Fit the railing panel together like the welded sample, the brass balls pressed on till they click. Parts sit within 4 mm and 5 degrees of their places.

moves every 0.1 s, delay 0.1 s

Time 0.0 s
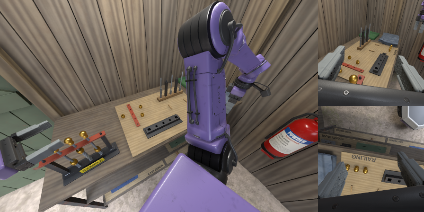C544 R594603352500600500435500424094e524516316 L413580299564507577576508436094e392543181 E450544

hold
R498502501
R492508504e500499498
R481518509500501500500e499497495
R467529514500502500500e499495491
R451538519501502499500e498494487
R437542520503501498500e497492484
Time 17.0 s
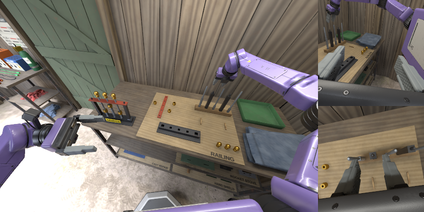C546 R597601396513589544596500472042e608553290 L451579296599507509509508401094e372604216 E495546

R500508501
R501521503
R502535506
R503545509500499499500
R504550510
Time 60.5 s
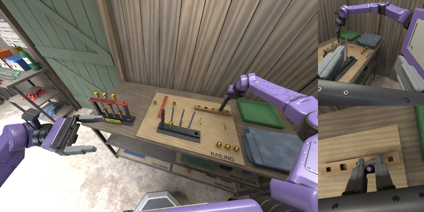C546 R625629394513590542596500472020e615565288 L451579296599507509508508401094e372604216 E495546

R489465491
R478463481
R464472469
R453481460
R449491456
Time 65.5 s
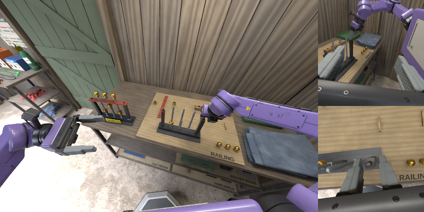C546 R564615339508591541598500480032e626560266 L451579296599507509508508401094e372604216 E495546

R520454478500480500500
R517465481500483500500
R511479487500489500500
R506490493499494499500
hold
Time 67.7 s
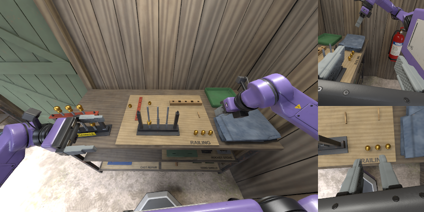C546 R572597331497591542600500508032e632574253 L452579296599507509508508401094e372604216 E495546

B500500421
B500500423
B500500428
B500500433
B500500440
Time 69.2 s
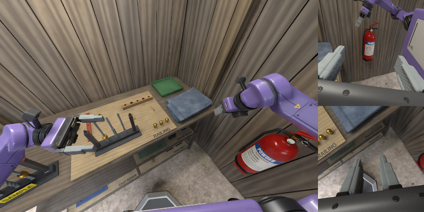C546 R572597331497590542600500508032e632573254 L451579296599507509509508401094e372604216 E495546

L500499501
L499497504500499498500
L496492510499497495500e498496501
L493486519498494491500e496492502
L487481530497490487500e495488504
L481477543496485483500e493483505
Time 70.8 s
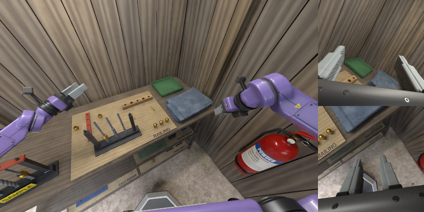C546 R571596331497590543600500508032e632573254 L404578360546488588582468453094e365582229 E495546

L402587526458461511500e501472529
L412586507456466511500e504473530
L426582490454472510500e505478529
L441573478455478507500e506481528
L456562470457483505500e507482527
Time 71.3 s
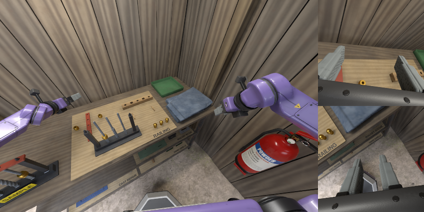C546 R571596331497590543600500508032e632573254 L366612372494544590595474519094e366571240 E495546

L469551467461488502500e508483527
L480540467466491500500e507487523
L489530470471493498500
L495521475477495497500
L499514481482497497500
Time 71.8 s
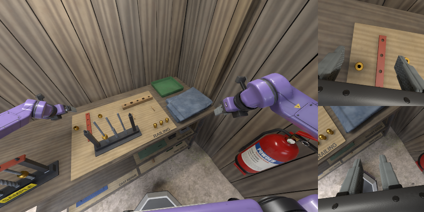C546 R571597331497590542600500508032e632573254 L353633360479582553590495544094e369565249 E495546

L500509488488499498500
L500504493
hold
hold
L500500500
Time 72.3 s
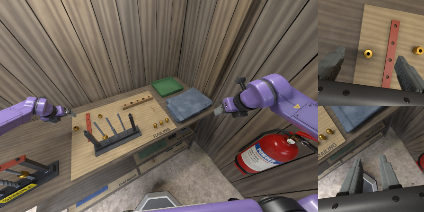C546 R571597331497590542600500508032e632573254 L352637354480590538589500546094e370563253 E495546

hold
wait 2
L500517500500500500473
L500535500501500500460
L499548500501499500460
L499549500501499500482
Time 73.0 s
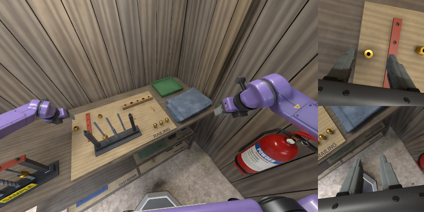C546 R571597331497590543600500508032e632573254 L352643355480590539589500547052e370564255 E495546

L500535500
L500519499500500500500
L501506499
hold
hold
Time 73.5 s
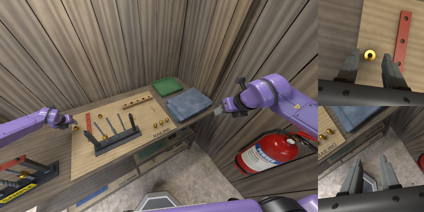C546 R571597331497590542600500508032e632573254 L352654355479590539588500547043e371568258 E495546

hold
L498516503
L497531506
L497540507
L497537507500501499500
L498526504
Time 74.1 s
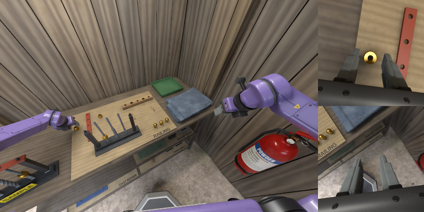C546 R571597331497590543600500508032e632573254 L351662356479590539588500547043e373571263 E495546

L499513502
hold
L500500500500500501460
L500500500500500501460
L500500500500500500472
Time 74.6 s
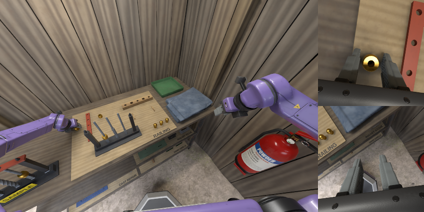C546 R571597331497590543600500508032e632573254 L351668357480590539589499546028e374574266 E495546

hold
L501498500
L508487499
L518473497
L532461495
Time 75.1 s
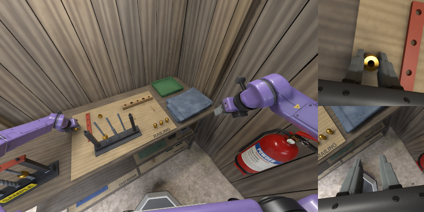C546 R572597331497590542600500508032e632573254 L352668357480590539589499546028e374573265 E495546

L545454492
L553452491
L558452490
L559454490
L559454490
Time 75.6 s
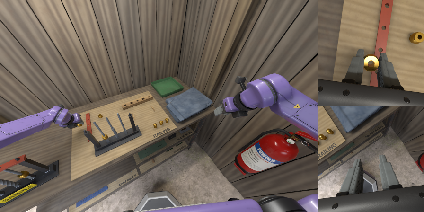C546 R571597331497590542600500508032e632573254 L368650354480590539589499546028e372564258 E495546

L559454490
L559454490
L560454490
L560454489
L560454489
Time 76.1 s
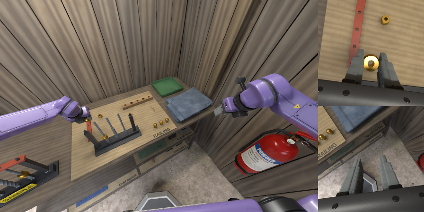C546 R571597331497591542600500508032e632573254 L392632350480590539589499546028e373556255 E495546

L560454489
L560454490
L559455490
L552460491
L544467492
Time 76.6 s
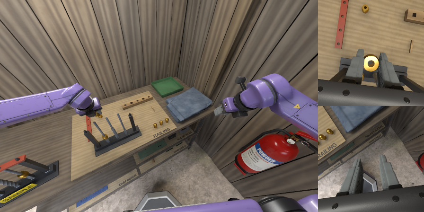C546 R571597331497590542600500508032e632573254 L416613346480590539589499546028e380544258 E495546

L528478495
L515489497
L505496499
hold
hold
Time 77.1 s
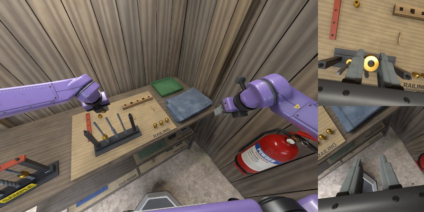C546 R571597331497590542600500508032e632573254 L428605344480590539589499546028e384538261 E495546

hold
L506500488500500501505
L512501478
L513503476
L510505481
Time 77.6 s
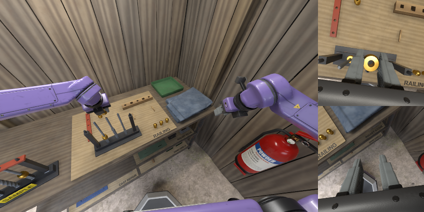C546 R571597331497591542600500508032e632573253 L430605340480590539589500546028e384538259 E495546

L505509489
L502511495
L500514499
L500516500
L500523500502500501500
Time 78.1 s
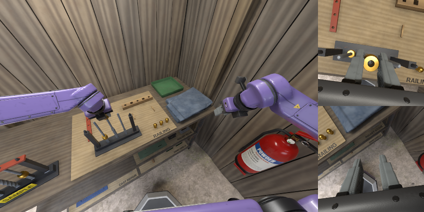C546 R571597331497590542600500508032e632573254 L432609336480590539589500546028e384538259 E495546

L501531500504500502500
L501537500505500502500
L500539500506500503500
L500540500506500503500
L500538500506500503500
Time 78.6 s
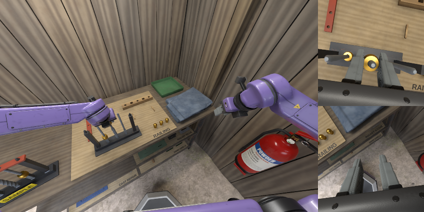C546 R571597331497590542600500508032e632573254 L432622337477587544588500547028e384541263 E495546

L500531499505500502500
L501523499
hold
L500506500
hold
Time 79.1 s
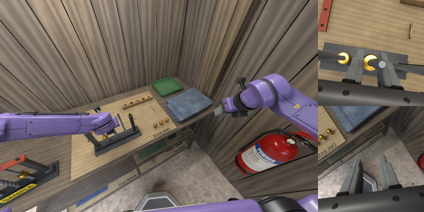C546 R571597331497590542600500508032e632573254 L432633336475584548588500547028e386545269 E495546

hold
hold
hold
L500501500500500500514
hold
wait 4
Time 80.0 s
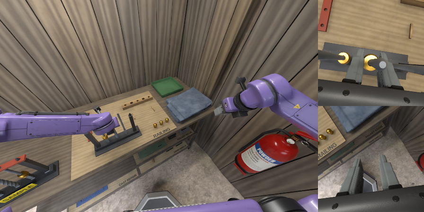C546 R571597331497590542600500508032e632573254 L432633337475584548588500547036e386545269 E495546

hold
hold
L500491500
L500476500499500499500
L499459502497500499500
L497444505495500498500
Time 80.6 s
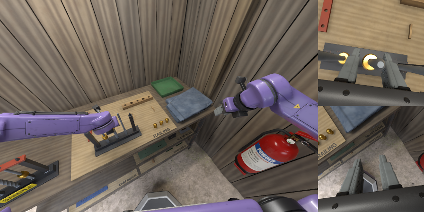C546 R571597331497590542600500508032e632573254 L432631337475584548588500547042e385544268 E495546

L490446515494500497500
L481461530493500496500
L471487542494500497500
L463512547
L458530545498499499500
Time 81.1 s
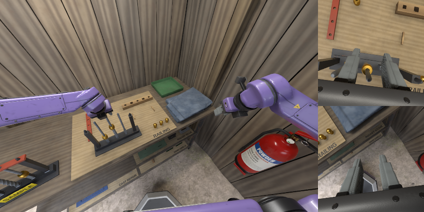C546 R571597331497590543600500508032e632573254 L427613345478589541588500547042e384541263 E495546

L455540541
L454544538
L454546536
L454548536
L454549536
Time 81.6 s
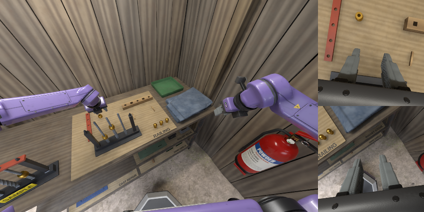C546 R571597331497590543600500508032e632573254 L410628362479590539588500547042e384550271 E495546

L455549536
L455548536501499501500
L458545533
L463539529
L473529521
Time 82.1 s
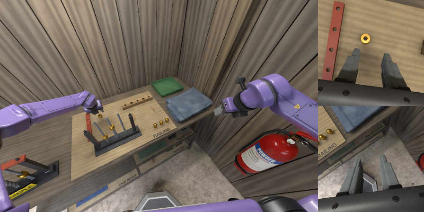C546 R571597331497590543600500508032e632573254 L391647377479590538588500548042e387563281 E495546

L484517512
L493508505
hold
hold
hold
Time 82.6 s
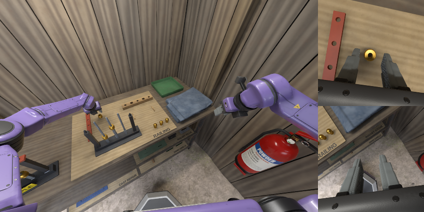C546 R571597331497590542600500508032e632573254 L384654382478589539588500548042e390570285 E495546

L500510502
L499519504
L498528505
L497531506
L498530505
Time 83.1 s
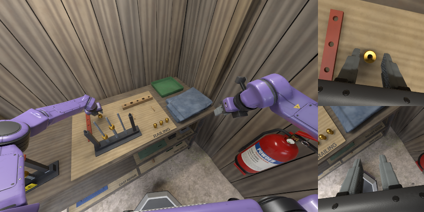C546 R571597331497590542600500508032e632573254 L384659383478589539588500548042e391573286 E495546

L498525504
L499516503
hold
hold
L500500500500501499460
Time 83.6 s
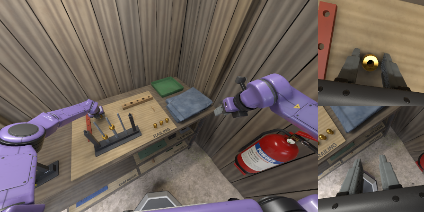C546 R571597331497590542600500508032e632573254 L383668385478589539588500548042e395580289 E495546

hold
hold
hold
L500498499
L505487497
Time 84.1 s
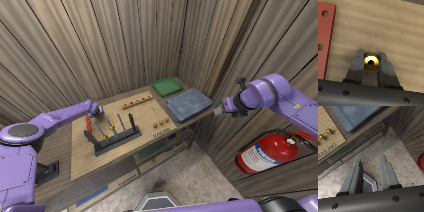C546 R571597331497590542600500508032e632573254 L383668385479590539588500548027e394580289 E495546

L512475493
L523462487
L533455480
L540452476
L543452474
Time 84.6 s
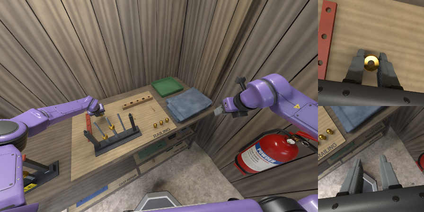C546 R571597331497591542600500508032e632573254 L391657380479589540588499547027e391571285 E495546

L544453473e497460485
L545453473e500462486
L545454473e502465486
L545453473
L545453473
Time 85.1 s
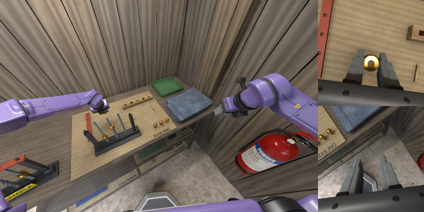C546 R571597331497591542600500508032e632573254 L409637370479589540588499548027e389555279 E495546

L545453473
L546454473
L546453473
L545454473
L544454474
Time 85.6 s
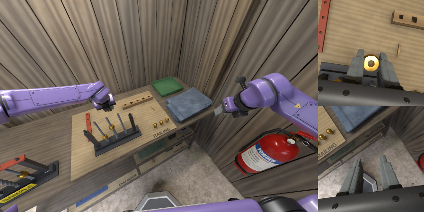C546 R571596331497591542600500508032e632573254 L427618359479589540588499548027e391543274 E495546

L539460477
L532467481
L521479487
hold
L504496497500500500500
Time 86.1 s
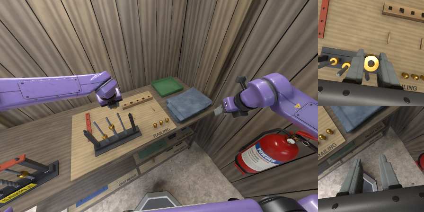C546 R571596331497590542600500508032e632573254 L440605351479589539588500548027e395534271 E495546

hold
hold
hold
hold
L506500489500500500505
L511501479
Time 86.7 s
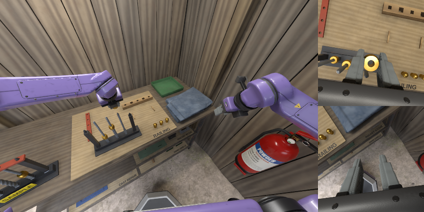C546 R571596331497590542600500508032e632573254 L441604350479589539588500548027e396534270 E495546

L512503477
L510506481
L506509490
L502511496
L500514499
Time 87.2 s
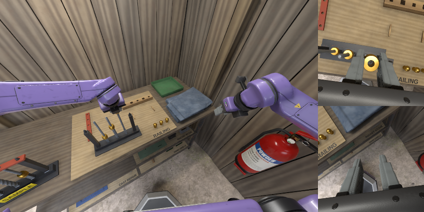C546 R571596331497590542600500508032e632573254 L445606343479589540588500548027e395533269 E495546

L500516500500500501500
L500524500504500503500
L500532500509500506500
L500538501514500507500
L500541501515500508500
